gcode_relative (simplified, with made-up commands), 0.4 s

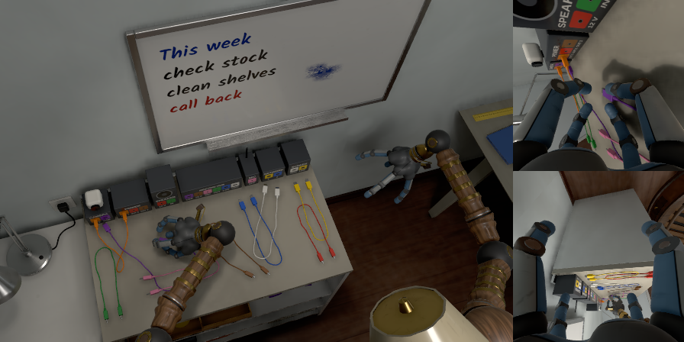R 744 -404 95, 9 49 -86, -59 73 35, 195, tips 0 -110 179, 109 0 179, 0 109 179, -109 0 179. L 756 423 39, 38 69 -61, 41 -72 -56, 42, tips 0 31 179, 31 0 179, 0 -31 179, -31 0 179. Base. Camera 67 357 1755, 44 -17 -88, -29 -96 4

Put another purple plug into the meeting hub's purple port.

T2 G91 G1 X0.8 Y2.0 Z-8.2 A0.0 B0.0 C0.0 S39.5
T2 M100 (thumb) 0.0 -2.9 0.3
T2 M100 (index) -3.0 0.0 0.0
T2 M100 (middle) 0.0 3.6 0.5
T2 M100 (ring) 4.4 0.3 -0.6
